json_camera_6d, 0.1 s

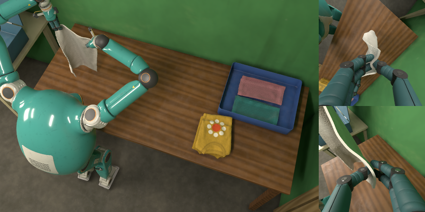R -371 -356 1742, -40 -18 90, 80 -55 24, 0, tips 0 -6 145, 12 5 147, -12 4 147. L -540 -424 1682, 11 43 90, -19 -88 44, 0, tips 0 8 146, 12 -3 147, -12 -4 147. Base. Camera 1775, -3 -46 -89
{"right": {"position": [-0.371, -0.356, 1.742], "rotation": [-0.448, -0.817, -0.363, 0.801, -0.547, 0.243], "gripper": 0.000, "thumb": [0.000, -0.006, 0.145], "index": [0.012, 0.005, 0.147], "middle": [-0.012, 0.004, 0.147]}, "left": {"position": [-0.540, -0.424, 1.682], "rotation": [-0.976, 0.219, 0.011, -0.192, -0.876, 0.443], "gripper": 0.000, "thumb": [0.000, 0.008, 0.146], "index": [0.012, -0.003, 0.147], "middle": [-0.012, -0.004, 0.147]}, "base": [0.000, 0.000, 0.000]}

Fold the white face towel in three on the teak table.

{"right": {"position": [-0.361, -0.347, 1.724], "rotation": [-0.520, -0.820, -0.238, 0.783, -0.569, 0.251], "gripper": 0.001, "thumb": [0.000, 0.018, 0.131], "index": [0.012, -0.014, 0.136], "middle": [-0.012, -0.016, 0.136]}, "left": {"position": [-0.539, -0.417, 1.680], "rotation": [-0.993, 0.112, 0.037, -0.086, -0.901, 0.425], "gripper": 0.000, "thumb": [0.000, -0.018, 0.131], "index": [0.012, 0.017, 0.136], "middle": [-0.012, 0.017, 0.136]}, "base": [0.000, 0.000, 0.000]}
